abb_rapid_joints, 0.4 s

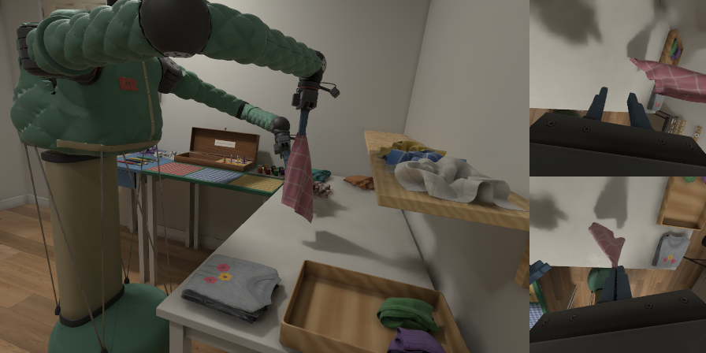R joints 95 20 -91 96 -88 99 55, 759 56 1134, -1 -15 -99, 35 -93 14, 2. L joints 48 70 -63 123 -105 44 63, 678 270 964, 39 -54 -74, 11 -77 63, 36. Torso joints 751. Base. Camera 931 -849 1213, -29 92 -25, 94 32 8
T_ROB_R: MoveAbsJ [94.6,19.9,-90.9,95.6,-87.6,98.6,55.4], vmax, fine, tool0;
T_ROB_R: g_MoveTo 1.7;
T_ROB_L: MoveAbsJ [47.5,69.9,-62.6,123.1,-105.2,44.4,63.4], vmax, fine, tool0;
T_ROB_L: g_MoveTo 36.1;
Set_torso [751.3];
Set_base [0.0,0.0,0.0];

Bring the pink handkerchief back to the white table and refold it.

T_ROB_R: MoveAbsJ [93.5,21.0,-89.4,95.4,-85.8,96.6,70.3], vmax, fine, tool0;
T_ROB_R: g_MoveTo 0.0;
T_ROB_L: MoveAbsJ [47.1,70.4,-62.4,123.6,-106.0,43.2,63.7], vmax, fine, tool0;
